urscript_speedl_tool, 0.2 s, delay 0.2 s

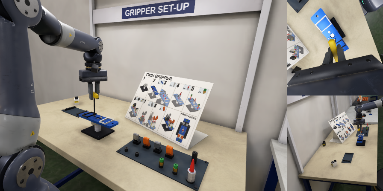R -216 201 692, -1 100 0, -79 0 -62, 15. Base. Camera 373, 1 26 97, 100 -5 0

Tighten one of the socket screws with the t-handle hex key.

speedl(in_tool([-0.001, -0.001, -0.014, 0.00, -0.02, 1.07]), a=5)
rq_move(255)
set_base([0.000, 0.000, 0.00])
